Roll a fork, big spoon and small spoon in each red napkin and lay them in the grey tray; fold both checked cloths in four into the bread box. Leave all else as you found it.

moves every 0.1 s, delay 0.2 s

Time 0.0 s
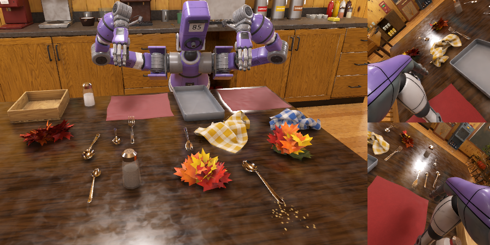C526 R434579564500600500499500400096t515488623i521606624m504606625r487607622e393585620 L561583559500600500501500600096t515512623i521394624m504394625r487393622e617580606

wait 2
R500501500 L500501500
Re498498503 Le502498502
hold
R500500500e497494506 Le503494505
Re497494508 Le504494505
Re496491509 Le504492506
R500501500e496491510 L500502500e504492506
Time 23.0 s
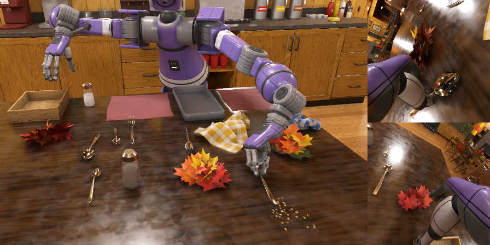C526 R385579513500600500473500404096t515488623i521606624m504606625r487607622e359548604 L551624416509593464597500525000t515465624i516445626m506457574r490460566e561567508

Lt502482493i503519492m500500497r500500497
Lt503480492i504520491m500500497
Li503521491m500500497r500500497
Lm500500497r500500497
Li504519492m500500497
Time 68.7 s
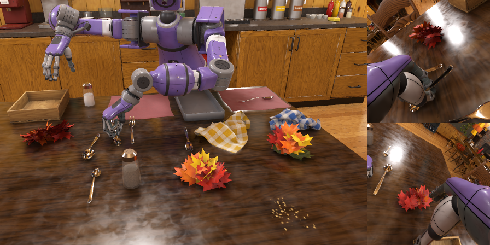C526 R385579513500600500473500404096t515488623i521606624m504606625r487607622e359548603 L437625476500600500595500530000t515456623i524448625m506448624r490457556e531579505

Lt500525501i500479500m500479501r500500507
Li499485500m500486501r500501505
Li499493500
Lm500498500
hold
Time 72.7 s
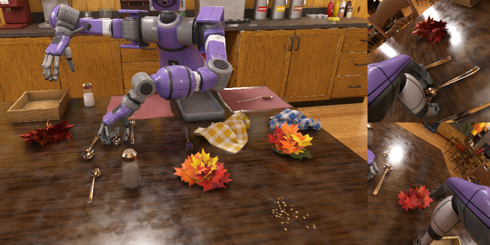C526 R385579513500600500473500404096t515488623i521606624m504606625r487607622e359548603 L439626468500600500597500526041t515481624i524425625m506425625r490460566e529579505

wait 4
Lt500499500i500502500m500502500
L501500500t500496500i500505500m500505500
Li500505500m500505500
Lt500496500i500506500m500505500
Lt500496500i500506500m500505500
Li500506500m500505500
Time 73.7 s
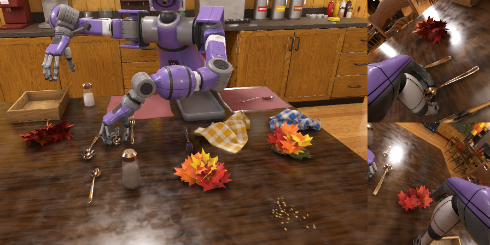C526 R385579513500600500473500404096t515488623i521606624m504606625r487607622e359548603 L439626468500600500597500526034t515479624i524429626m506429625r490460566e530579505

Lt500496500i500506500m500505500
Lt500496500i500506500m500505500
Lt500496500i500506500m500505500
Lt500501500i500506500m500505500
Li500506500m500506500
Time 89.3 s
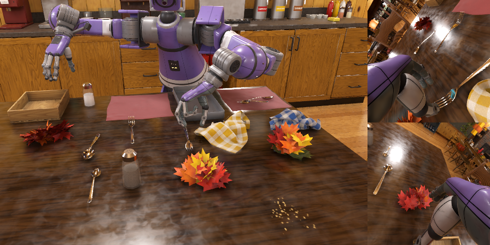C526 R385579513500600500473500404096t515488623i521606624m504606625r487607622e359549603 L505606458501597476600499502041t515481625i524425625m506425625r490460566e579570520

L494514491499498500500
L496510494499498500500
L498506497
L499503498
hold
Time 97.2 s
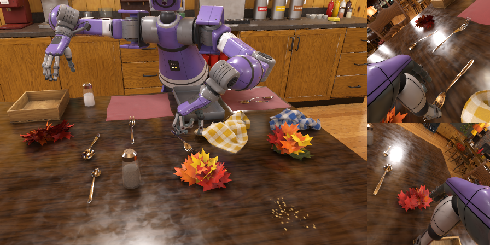C526 R385579513500600500473500404096t515488623i521606624m504606625r487607622e359549603 L502613458500600500600500507050t515494626i521412627m506446608r490460566e571574515

Li497495498m501502491
Lm501500495
hold
hold
hold
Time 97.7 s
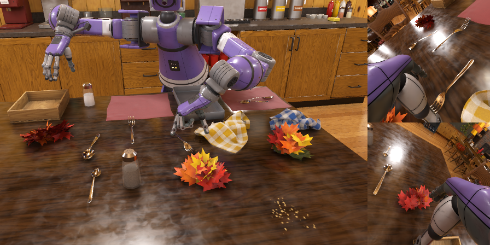C526 R385579513500600500473500404096t515488623i521606624m504606625r487607622e359549603 L502613458500600500600500507070t515512623i515397625m506457576r490460566e571574515

hold
Lt500490502i500506501
Lt500484502i500511501
Lt500485499i500510500
Lt500489495
Lt500491488i500507490
Lt501489484i500511484
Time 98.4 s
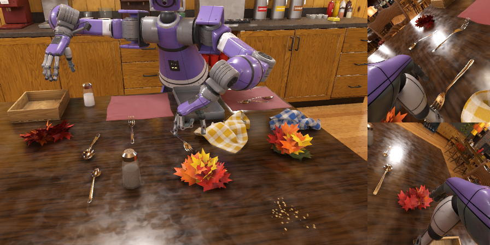C526 R385579513500600500473500404096t515488623i521606624m504606625r487607622e359549603 L502613458500600500600500507051t515498625i515409626m506456574r490460566e571574515

Lt501491487i501511484
Lt500494492i501509490
Li501503496
Lt501495499i501503499
Lt500499500
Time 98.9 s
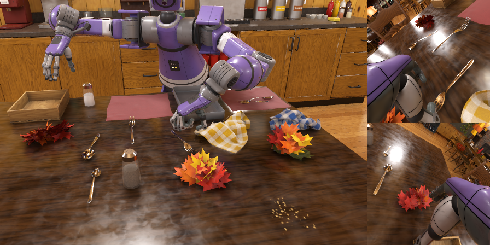C526 R385579513500600500473500404096t515488623i521606624m504606625r487607622e359549603 L502613458500600500600500507028t516483607i516424608m506456574r490460566e571574515

Lt500497500i500504499m500500498r500500499
Lt500498500i500502500m499500500r500500501
Li500502500m500500499r500500499
Lt501500500i500500501m500500501r500500501
Lt501500500i500502500
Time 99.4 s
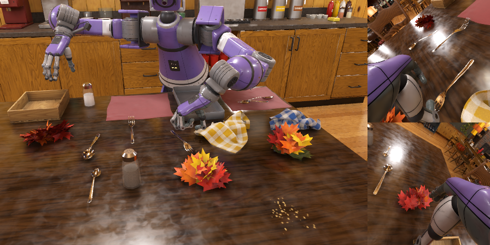C526 R385579513500600500473500404096t515488623i521606624m504606625r487607622e359549603 L502613458500600500600500507022t516479606i517428607m506456574r490460566e571574515

L500500501i500499500
Li500499500
L500500502i500499500
L500500502
L500500502
L500500502
L500500502
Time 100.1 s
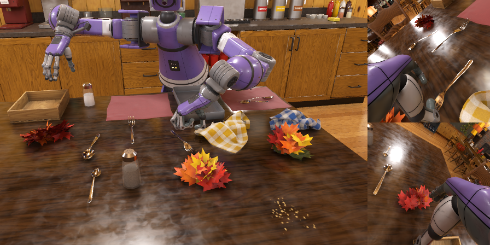C526 R385579513500600500473500404096t515488623i521606624m504606625r487607622e359549603 L502613459500600500600500507021t517478606i517428607m506456574r490460566e571574515

L500501502
L500502501
L500503500
L500503500
L499504500
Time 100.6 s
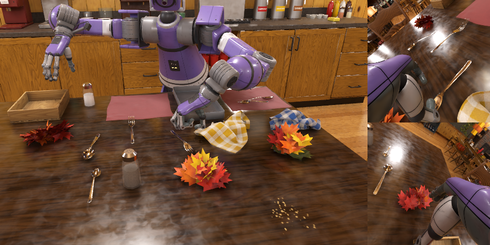C526 R385579513500600500473500404096t515488623i521606624m504606625r487607622e359549603 L502614460500600500600500507021t517478606i517428607m506456574r490460566e572574516

L500504500
L500504500
L500503500
L500503500
L500504500
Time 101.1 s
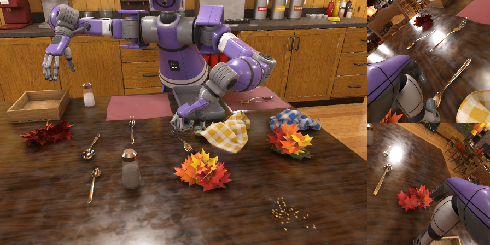C526 R385579513500600500473500404096t515488623i521606624m504606625r487607622e359549603 L502616460500600500600500507021t517478606i517428607m506456574r490460566e572575516

L500504500
L500503500
L500503500
L500503500
L500503500
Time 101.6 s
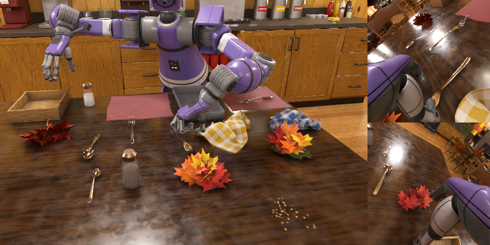C526 R385579513500600500473500404096t515488623i521606624m504606625r487607622e359549603 L502617460500600500600500507021t517478606i517428607m506456574r490460566e571576516

L500502500
L500502500
hold
hold
hold
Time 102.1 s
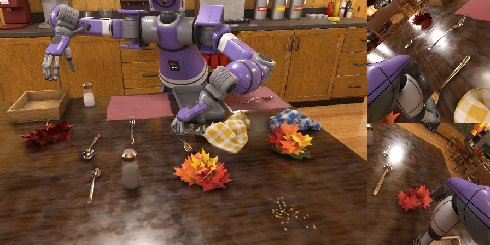C526 R385579513500600500473500404096t515488623i521606624m504606625r487607622e359549603 L502619460500600500600500507021t517478606i517428607m506456574r490460566e571576516

L500500500500499500500
L499501500500497500500
L499503500500495500500
L499505499500493500500
L500506498500491500500
L500505498500491500500
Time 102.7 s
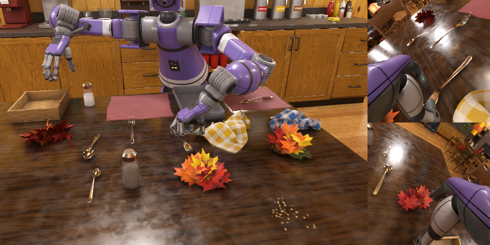C526 R385579513500600500473500404096t515488623i521606624m504606625r487607622e359549603 L502619460500600500599500511021t517478606i517428607m506456574r490460566e572577517

L499505498500491500500
L499505499500491501500
L499506499500491501500e505498503
L499506499500491500500
L499505498500492500500
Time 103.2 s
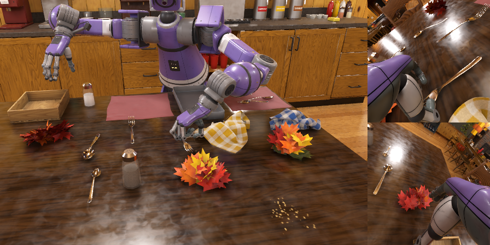C526 R385579513500600500473500404096t515488623i521606624m504606625r487607622e359549603 L502623459500600500596500529021t517478606i517428607m506456574r490460566e574578518

L500506499500493500500
L500506499500494500500
L500506499500496500500
L499505500500498500500
L499506500
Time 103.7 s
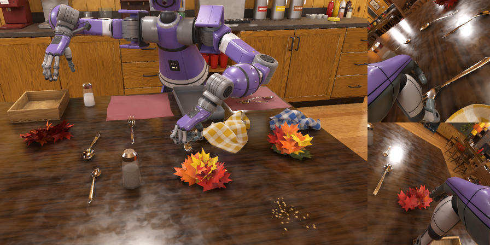C526 R385579513500600500473500404096t515488623i521606624m504606625r487607622e359548603 L501626458500600500591500542021t517478606i517428607m506456574r490460566e575578520

L500506500
L501506500
L500506500
L500506500
L500505500
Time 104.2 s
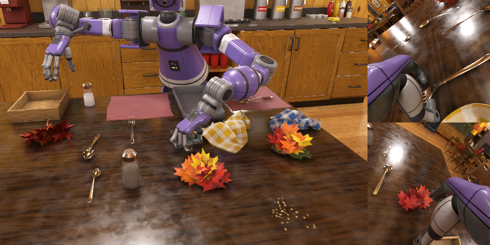C526 R385579513500600500473500404096t515488623i521606624m504606625r487607622e359548603 L501629458500600500590500543021t517478606i517428607m506456574r490460566e575579520

L500504500
L500503500
L500503500
L500500500t499500500i499499501
hold
hold
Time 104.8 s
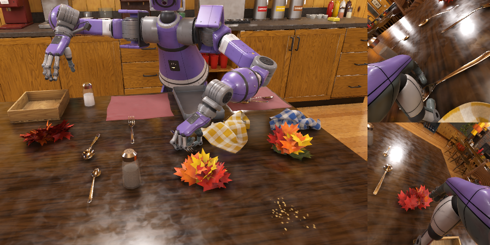C526 R385579513500600500473500404096t515488623i521606624m504606625r487607622e359548603 L501631458499600500590500543021t517478606i517428607m506456574r490460566e574580520

Li500498501
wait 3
L501501499
L501501498t501498501i500502501
L501501498t501495500i500505500
hold
Li500505500
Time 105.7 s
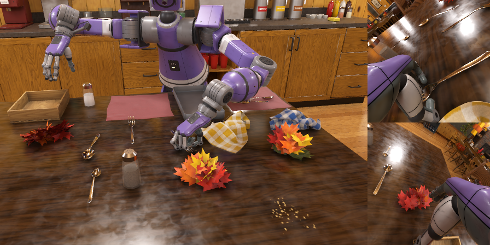C526 R385579513500600500473500404096t515488623i521606624m504606625r487607622e359548603 L501630458500600500591500543021t516478606i517428607m506456574r490460566e574580520

Li500505500
Lt500499500
Lt500498500i500504500
Lt500497500i500504500
L500501500i500500501
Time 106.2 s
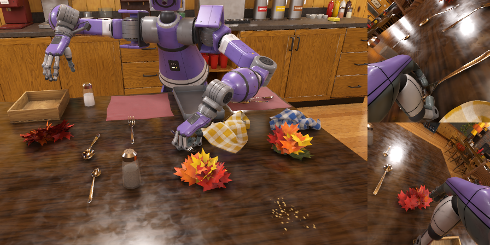C526 R385579513500600500473500404096t515488623i521606624m504606625r487607622e359548603 L502630458500600500590500543012t517473606i518435607m506456574r490460566e574580520

Lt500499499i500501499m500500499r500500499
Lt500497498i500503498m500500497r500500497
Li501504498
Lt501496499i501505499m500500497r500500497
L500501500m500500497r500500497
Lm500500497
Lt500497499m500500497r500500497
Lm500500497r500500497
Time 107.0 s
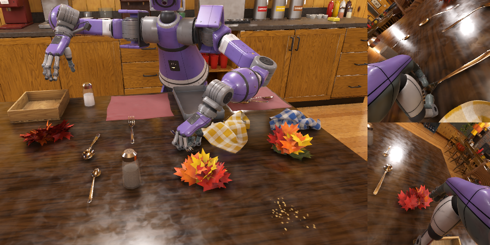C526 R385579513500600500473500404096t515488623i521606624m504606625r487607622e359548603 L502630458500600500590500543009t518470606i518437607m506456570r490460562e574580520

hold
Lm500500497r500499497
hold
hold
Lm500499498r500499499
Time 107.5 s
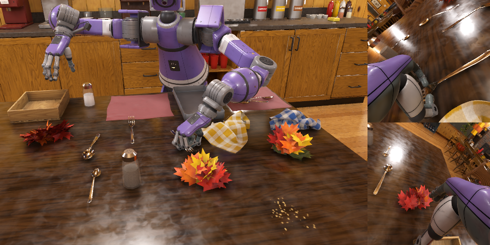C526 R385579513500600500473500404096t515488623i521606624m504606625r487607622e359548603 L502630458500600500590500543009t518470606i518437607m506456565r490459558e574580520

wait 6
L500500500t500495498i501507497r500499500
L500499500t500493497i501509496
L500497500
L500494500
L500492500t500496498i501506498m500500501
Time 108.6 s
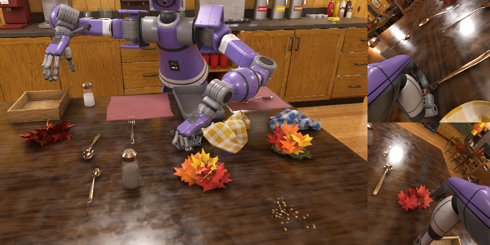C526 R385579513500600500473500404096t515488623i521606624m504606625r487607622e359548603 L502630458500600500591500542008t517470606i518437607m506455563r490457556e574580520

L500490500t500498499i501504499m500501503r500501502
L500489500
L500488500t500497498m500501504r500502503
L500488500r500501503
L500487500
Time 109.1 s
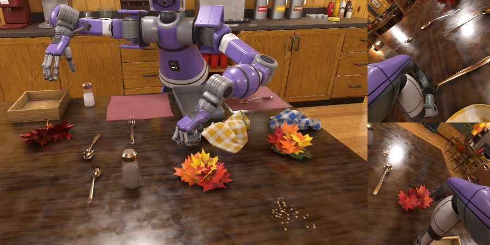C526 R385579513500600500473500404096t515488623i521606624m504606625r487607622e359548603 L502625458500600500590500543008t518470607i518438607m506456566r490458558e575578520

L500487500
L500488499m500500501
L500492500
L499495500
hold
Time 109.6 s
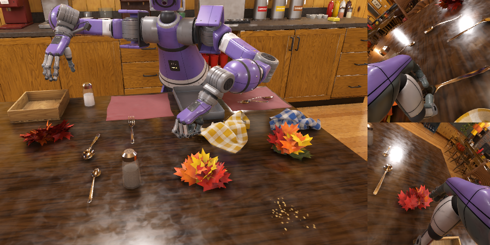C526 R385579513500600500473500404096t515488623i521606624m504606625r487607622e359548603 L502619458500600500590500543007t518469606i518438607m506457568r490459561e575576519

hold
hold
L500499500
L500497500
L500495500
L500493500
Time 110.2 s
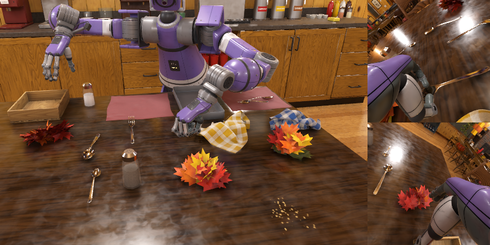C526 R385579513500600500473500404096t515488623i521606624m504606625r487607622e359548603 L501618458500600500591500543007t518469606i518438607m506457569r490459561e575576519

L500491500
L500490500
L500489500
L500489500
L500489500
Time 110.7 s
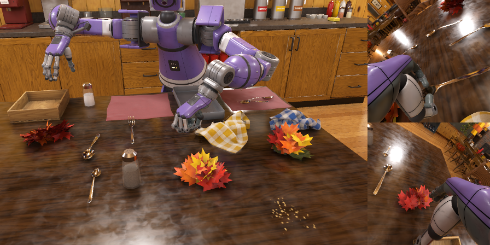C526 R385579513500600500473500404096t515488623i521606624m504606625r487607622e359548603 L501614458500600500591500542007t518469606i518438608m506457569r490459561e575574518

L500489500
L500490500
L500492500
L500495500
L500497500
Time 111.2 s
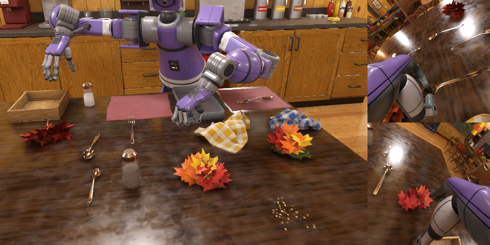C526 R385579513500600500473500404096t515488623i521606624m504606625r487607622e359548603 L501608458500600500590500543007t518469606i518438608m506457569r490459561e575572518

L500498500
hold
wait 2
L501498501
L502496503500501500500
L503492505499502500500
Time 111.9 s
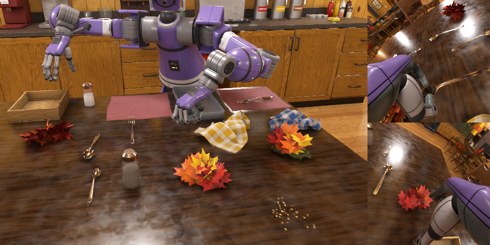C526 R385579513500600500473500404096t515488623i521606624m504606625r487607622e359548603 L501607458500600500591500543007t518469606i518438608m506457569r490459561e575572517

L504489506500503500500
L505485508500503500500
L507482511500504500500
L508480513500505500500e509488504
L509479514500506500500
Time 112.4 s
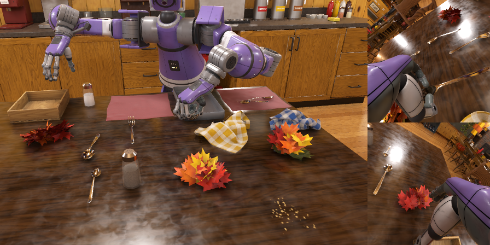C526 R385579513500600500473500404096t515488623i521606624m504606625r487607622e359548603 L503602460500600500592500539007t518469606i518438608m506457569r490459561e577570518

L510481517500507500500
L511485518501508500500
L512489519501510500500
L513492522501512501500
L514495523501512501500
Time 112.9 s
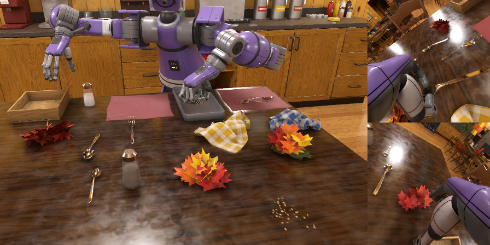C526 R385579513500600500473500404096t515488623i521606624m504606625r487607622e359548603 L508592468500600499596500528007t518469606i518438608m506457569r490459561e583565522

L515497524501513501500
L515499525501513501500
L515500526501513501500
L514500525501513501500
L514499524501513501500
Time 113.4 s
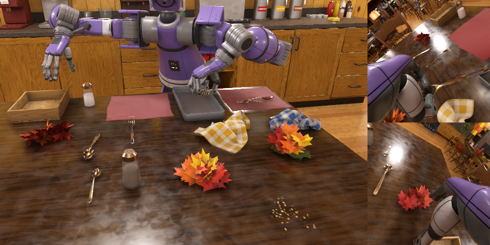C526 R385579513500600500473500404096t515488623i521606624m504606625r487607622e359548604 L516590481498600500600502506007t518469606i518438608m506457569r490459561e590563529

L515499525501514501500
L516500525501514501500
L515500525501513501500
L515500525501513501500
L515499525501513501500
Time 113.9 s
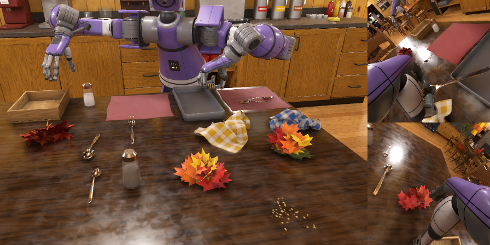C526 R385579513500600500473500404096t515488623i521606624m504606625r487607622e359548604 L524590494496600501598504481007t518469606i518438608m506457569r490459561e597560538

L515499525501514501500
L515499525501514501500
L515500525501513501500
L515500525501513501500t501497499i500505499
L515500525501513501500
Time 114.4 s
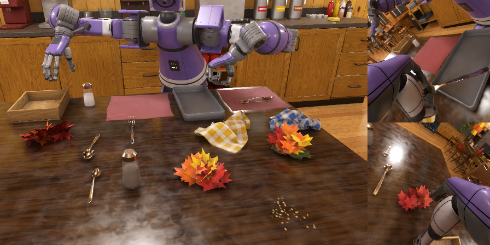C526 R385579513500600500473500404096t515488623i521606624m504606625r487607622e359548603 L532589507495600503590506458007t518469606i518438608m506457569r490459561e602554547

L516501525501513501500
L516502525501513501500
L516503525501513501500e504489517
L516505526501514500500
L516507525501513500500
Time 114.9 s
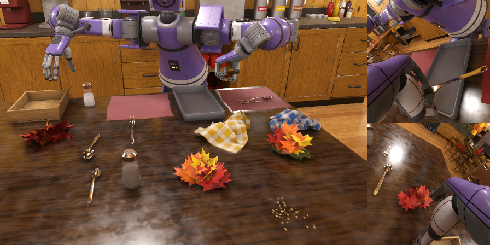C526 R385579513500600500473500404096t515488623i521606624m504606625r487607622e359548603 L540590521493600505578508438007t518469607i518439608m506457569r490459561e605546556

L517508525502513501500
L518508526502513501500
L517508526502513500500
L517508526501513500500
L517508525501513500500
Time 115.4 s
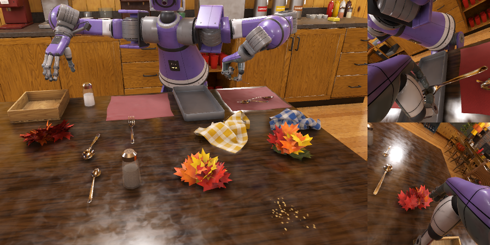C526 R385579513500600500473500404096t515488623i521606624m504606625r487607622e359548603 L549593534493599509560511421007t518469607i518439608m506457569r490459561e607540566

L517508526502513500500
L516508525502513500500
L516509525501513501500
L516509524501512501500
L514510522501510500500
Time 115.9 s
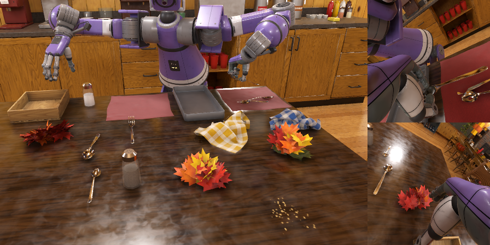C526 R385579513500600500473500404096t515488623i521606624m504606625r487607622e359548603 L558598548495599512540513409007t518469607i518439608m506457569r490459561e606534575

L512511519501509500500e499497511
L510512515501508500500
L508513512501506499500
L506514510501504499500
L504515507500502500500
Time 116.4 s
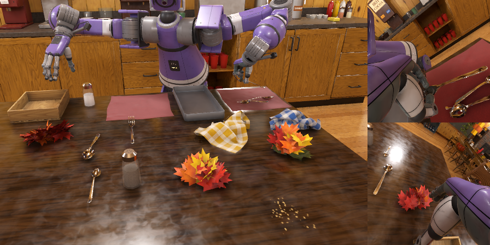C526 R385579513500600500473500404096t515488623i521606624m504606625r487607622e359548603 L565603558496599514524515404007t518469607i518439608m506457569r490459561e605530581

L503514506500502500500
L503513505
L502511504500501500500
L501508503
L501505502500501500500
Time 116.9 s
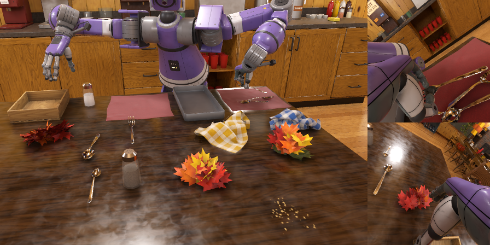C526 R385579513500600500473500404096t515488623i521606624m504606625r487607622e359548603 L568611563497599515518516403007t518469607i518439608m506457569r490459561e605530580

L501503501
hold
Lt499497498i501505497
L500500500
hold
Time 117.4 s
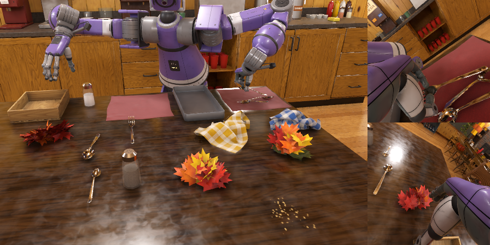C526 R385579513500600500473500404096t515488623i521606624m504606625r487607622e359548603 L568614564497599515517516403007t518469607i518439608m506457569r490459561e606530580

hold
L500501500
L500503501
L500505501500501500500
L500505500
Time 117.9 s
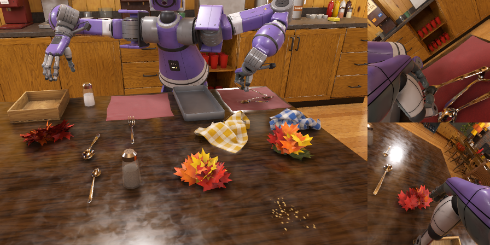C526 R385579513500600500473500404096t515488623i521606624m504606625r487607622e359548603 L568614564497599515517516403007t518469607i518439608m506457569r490459561e606531580

L500505500
L500506500500501500500
L500506500
L500506500
L500505501499501500500
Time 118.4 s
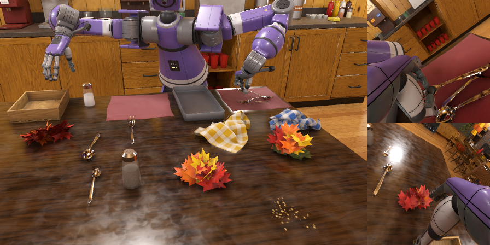C526 R385579513500600500473500404096t515488623i521606624m504606625r487607622e359548603 L568617564498599515515516402007t518469607i518439608m506457569r490459561e606532578

L500505501
L500506500500501500500
L500506499
L500506500500501500500
L500506501
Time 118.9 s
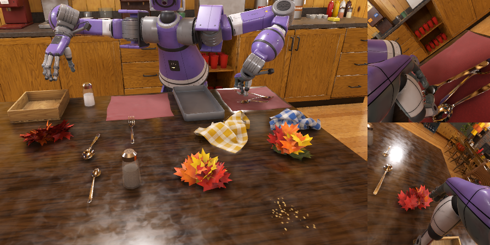C526 R385579513500600500473500404096t515488623i521606624m504606625r487607622e359548603 L568620565498599515514515402007t518470607i518439608m506457569r490459561e606533576

L499506501500501500500
L500506500
L500506500500501500500
L500505500
L500503500
